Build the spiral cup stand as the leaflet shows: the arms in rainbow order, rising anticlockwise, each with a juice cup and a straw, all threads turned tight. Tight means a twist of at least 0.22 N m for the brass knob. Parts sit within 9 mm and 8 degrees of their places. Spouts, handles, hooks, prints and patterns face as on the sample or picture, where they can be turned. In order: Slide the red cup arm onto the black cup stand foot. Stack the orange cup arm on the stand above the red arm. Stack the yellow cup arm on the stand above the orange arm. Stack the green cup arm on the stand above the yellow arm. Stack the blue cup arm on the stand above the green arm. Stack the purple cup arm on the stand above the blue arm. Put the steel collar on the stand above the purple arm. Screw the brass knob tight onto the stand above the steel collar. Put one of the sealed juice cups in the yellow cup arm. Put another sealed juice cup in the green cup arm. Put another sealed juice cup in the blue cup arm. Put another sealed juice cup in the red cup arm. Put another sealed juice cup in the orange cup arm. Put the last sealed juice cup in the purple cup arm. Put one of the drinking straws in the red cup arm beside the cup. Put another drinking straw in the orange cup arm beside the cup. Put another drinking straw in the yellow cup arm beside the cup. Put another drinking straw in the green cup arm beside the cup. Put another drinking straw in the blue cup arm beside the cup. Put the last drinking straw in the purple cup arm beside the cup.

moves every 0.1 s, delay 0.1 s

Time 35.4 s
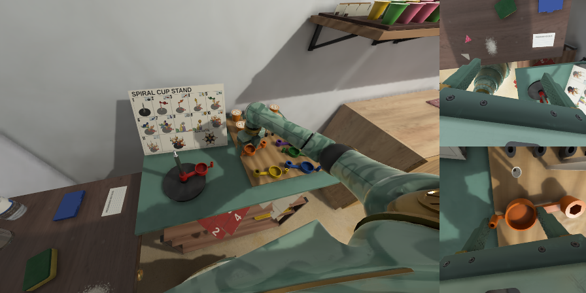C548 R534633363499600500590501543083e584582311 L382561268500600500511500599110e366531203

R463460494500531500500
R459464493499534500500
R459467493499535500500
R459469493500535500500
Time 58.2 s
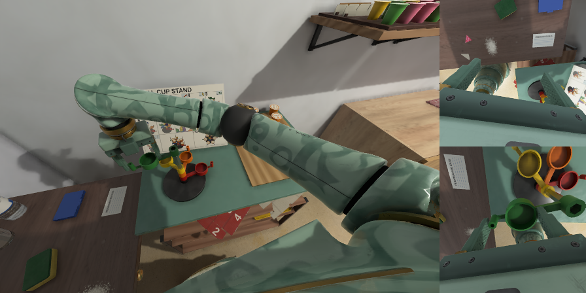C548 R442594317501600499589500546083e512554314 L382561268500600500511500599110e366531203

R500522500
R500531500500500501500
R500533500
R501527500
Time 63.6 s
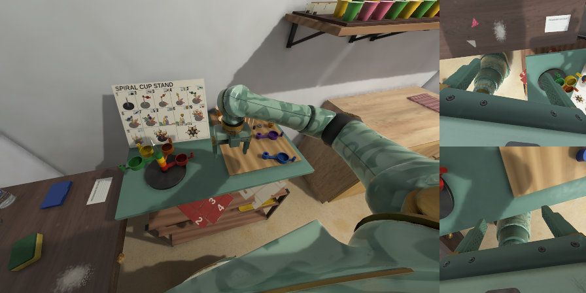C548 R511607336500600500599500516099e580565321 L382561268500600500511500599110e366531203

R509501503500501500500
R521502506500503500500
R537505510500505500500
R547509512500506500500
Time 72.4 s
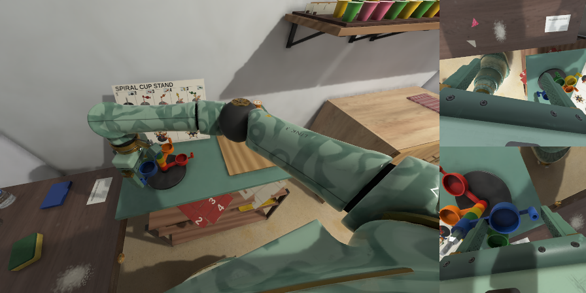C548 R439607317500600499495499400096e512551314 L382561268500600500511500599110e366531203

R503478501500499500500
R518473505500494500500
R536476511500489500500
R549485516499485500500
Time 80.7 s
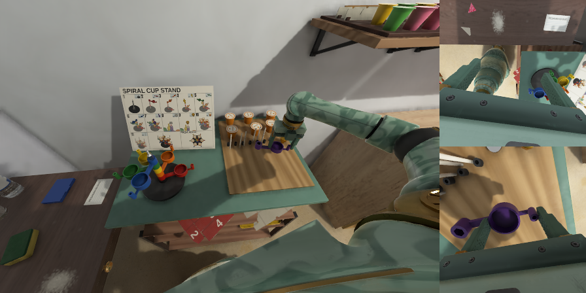C548 R566620356500600500599500486083e613560302 L382561268500600500511500599110e366531203

R443478477500509500500
R443478476499508500500
R444478477499508500500
R444478477499508500500
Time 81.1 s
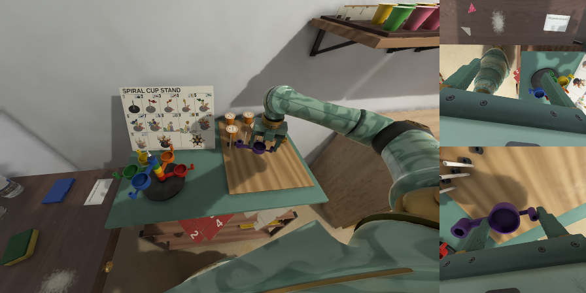C548 R542611347500600500597500474083e604561310 L382561268500600500511500599110e366531203

R444478477500509500500
R444477476500509501500
R445477476500509501500
R445478477499508501500
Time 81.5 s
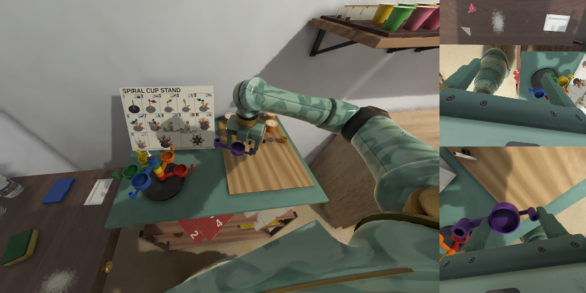C548 R519602337501600500593500462083e588558320 L382561268500600500511500599110e366531203

R445478477499508500500
R444478477499509500500e445483513
R445478477500509501500
R445478476500508501500
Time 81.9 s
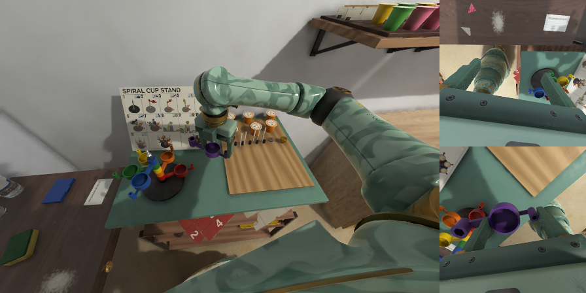C548 R496593328501600500587499451083e566551328 L382561268500600500511500599110e366531203

R447479477500508501500
R448481478500508501500
R451487480500508501500
R457493482500506501500
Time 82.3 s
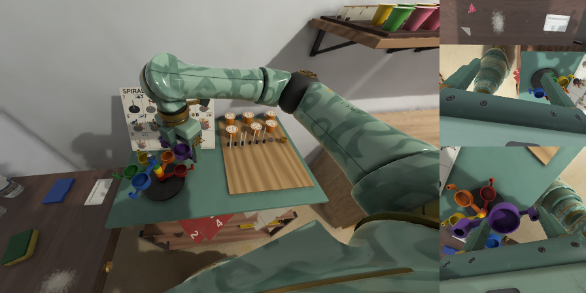C548 R473585319501600499581499441083e543541329 L382561268500600500511500599110e366531203

R470504487500504501500e470504491
R484512493500503501500
R494511498
hold
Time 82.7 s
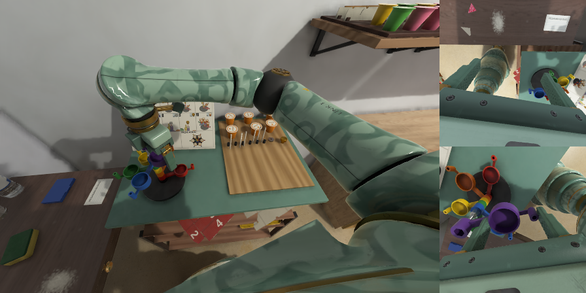C548 R460585313501600499577499436083e530541325 L382561268500600500511500599110e366531203

hold
hold
R501510500
R502519500
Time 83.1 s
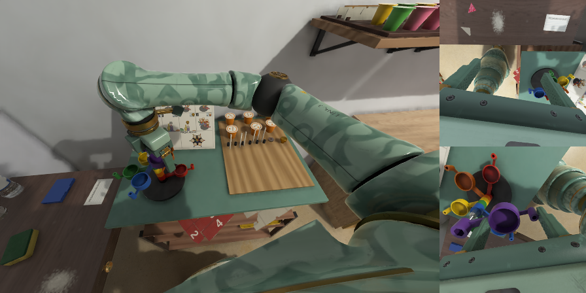C548 R459586313500600499576499435083e529542325 L382561268500600500511500599110e366531203

R501520500
R501516500
R500513500
R501512499
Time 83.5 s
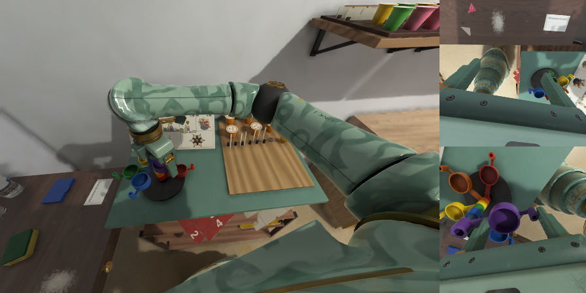C548 R459594313500600499576499435083e530547325 L382561268500600500511500599110e366531203

R501512500
R500512500
R500507500
hold
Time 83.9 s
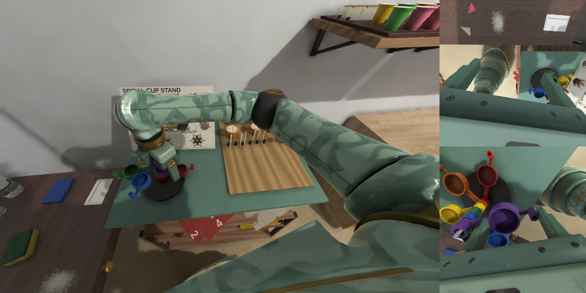C548 R459599313500600499576499436083e530551324 L382561268500600500511500599110e366531203

hold
R501500500500499500513
hold
hold
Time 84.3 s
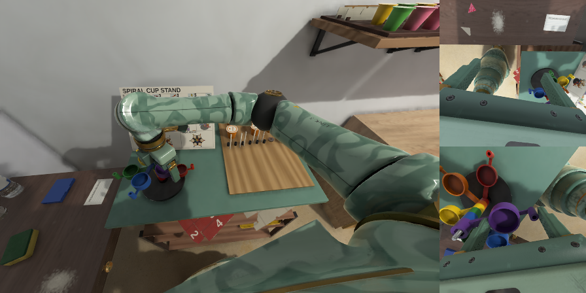C548 R459600313500600499577500436096e530551324 L382561268500600500511500599110e366531203

hold
R500488499
R503478502
R518475512e518485508
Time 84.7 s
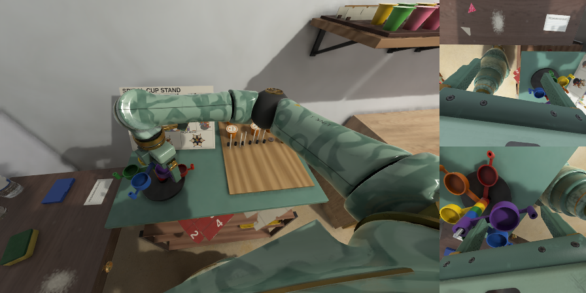C548 R460597313500600499577500436096e530550324 L382561268500600500511500599110e366531203

R535480523500499500495e534491511
R547490531500498500500e546499511
R551501534500497500494e550507508
R553508535
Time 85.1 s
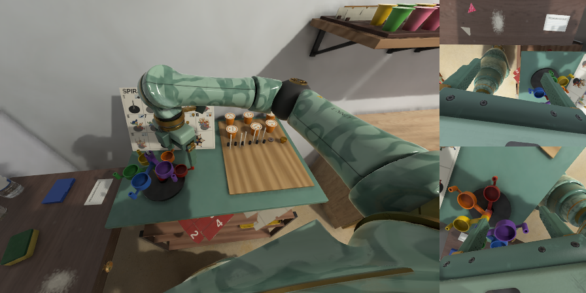C548 R474591323500600500578500438085e543546328 L382561268500600500511500599110e366531203

R552510535500498499495
R552510535500497499500
R552510535500497499494
R552510535500498500500
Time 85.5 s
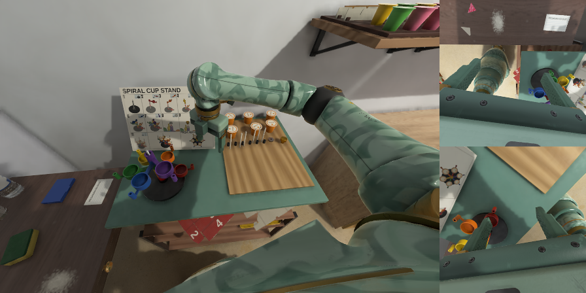C548 R496595338500600500581500441074e564551328 L382561268500600500511500599110e366531203

R552511535500498500494e540513489
R552511535500498500500e535512488
R552510535501498499495e532509487
R551509534501498499500
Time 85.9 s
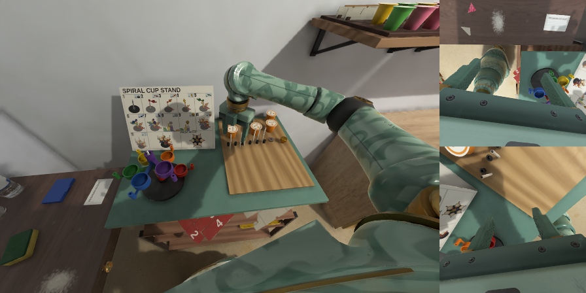C548 R518599353499600499582500443063e581555324 L382561268500600500511500599110e366531203

R551510534500497500494
R552511535500497500500
R552511535501498500494
R551510535501498500500
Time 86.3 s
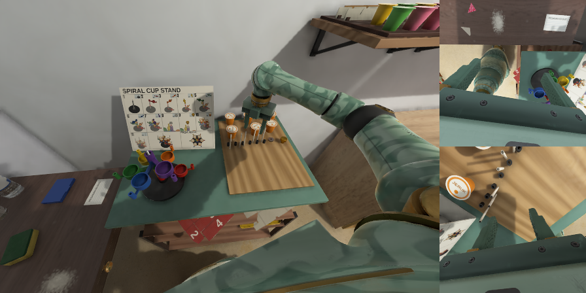C548 R540604367499600499584500446051e591558319 L382561268500600500511500599110e366531203

R551510534501498500495
R549512533501498500500
R547516532501498499494
R536526525501498499500
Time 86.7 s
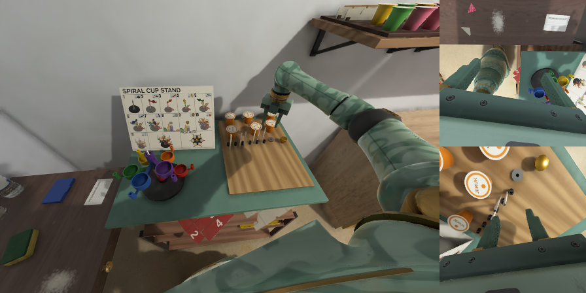C548 R561609381499600499586501449040e594559317 L382561268500600500511500599110e366531203

R523535516
R512538509
R505537504501499500500
R501531502
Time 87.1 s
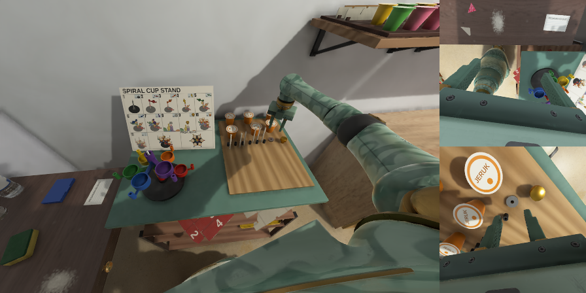C548 R571623387499600499587500450040e590563318 L382561268500600500511500599110e366531203

R499524500501500500497
R498513500
hold
R500500500
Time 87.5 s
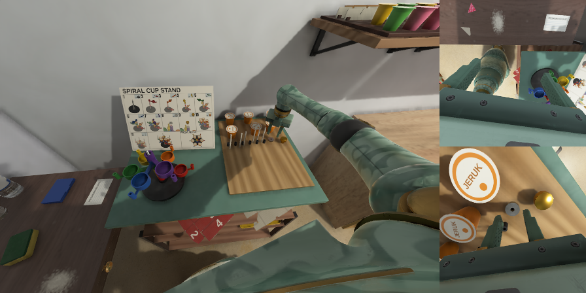C548 R571631388499600500587501450037e587567318 L382561268500600500511500599110e366531203

hold
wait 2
R500505500
R500511500500500499500
R500516500
